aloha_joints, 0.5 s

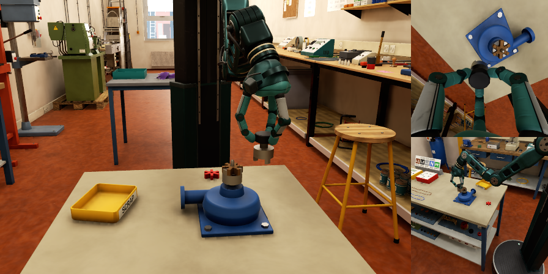R joints 35 38 84 20 -87 153, 539 -278 188, 0 0 -100, -100 5 0, 34, tips 0 -26 152, 22 13 152, -21 12 152. Torso joints 764. Base. Camera 1070 -798 403, -79 54 -29, 57 82 0
[0.616, 0.657, 1.473, 0.354, -1.522, 2.670, 0.23, 0.000, -0.026, 0.152, 0.022, 0.013, 0.152, -0.021, 0.012, 0.152, 0.764, 0.000, 0.000, 0.000]

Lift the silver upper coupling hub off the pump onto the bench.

[0.519, 0.577, 1.225, 0.476, -1.281, 2.384, 0.13, 0.000, 0.002, 0.137, -0.012, -0.007, 0.128, 0.012, -0.007, 0.128, 0.764, 0.000, 0.000, 0.000]
